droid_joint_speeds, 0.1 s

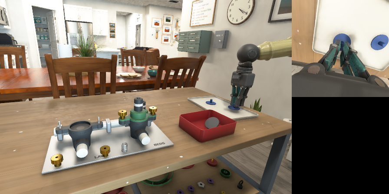R joints 115 71 57 122 92 78 -29, 598 -374 848, -1 0 -100, 98 -21 -1, 11. Torso joints 567. Camera 221 424 1105, 79 -53 -31, -55 -83 4

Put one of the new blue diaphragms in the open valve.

[0.10, -0.28, 0.14, 0.05, 0.22, 0.09, 0.28, 0.92, 0.002]
